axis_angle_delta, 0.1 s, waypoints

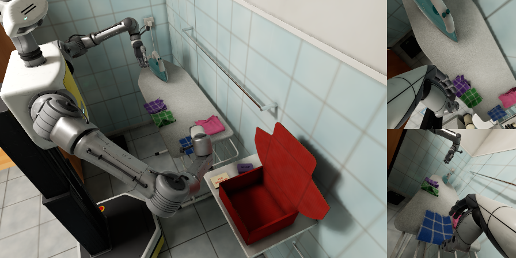R 567 -97 99, 9 32 -94, 25 91 33, 62, tips 12 12 134, 25 90 135, 7 90 135, -11 91 132. L 503 483 261, 0 -93 -38, 1 -38 93, 22, tips 15 -31 134, 25 -69 136, 7 -70 135, -11 -70 131. Base. Camera 283 -881 999, 24 67 -70, 92 -39 -6

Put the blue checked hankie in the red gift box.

right position: 0.2 0.2 -2.6; rotation: 0.91 -0.31 -0.28 8.8; gripper: 6.3; thumb: 0.0 0.0 0.0; index: 0.0 0.0 0.0; middle: 0.0 0.0 0.0; ring: 0.0 0.0 0.0
left position: 0.0 0.0 0.0; rotation: 1.00 0.02 0.08 0.3; gripper: 2.2; thumb: 0.0 0.0 0.0
base: 0.0 0.0 0.0
